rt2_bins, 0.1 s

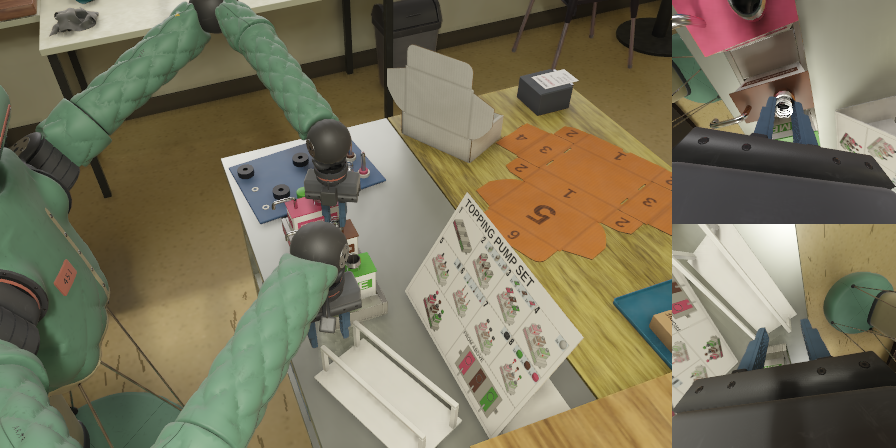R 639 -282 201, 0 0 -100, -99 -17 0, 46. L 703 64 151, 0 0 -100, 94 -34 0, 23. Camera 597 -959 1082, 8 73 -68, 99 -16 -6

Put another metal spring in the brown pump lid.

0 128 128 128 128 128 128 149 128 128 128 128 128 128 180
